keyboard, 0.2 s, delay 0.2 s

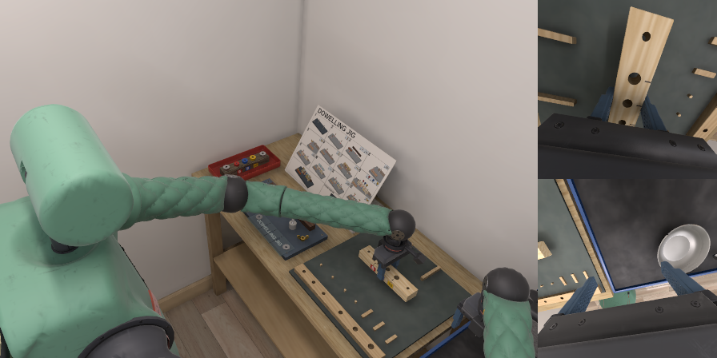R 499 1011 597, 0 100 0, 53 0 -85, 110. L 373 1154 919, 0 100 0, -84 0 -55, 43. Camera 1210, 0 65 76, 100 -1 0

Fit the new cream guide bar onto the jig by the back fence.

L> a18 r27 w16 x10
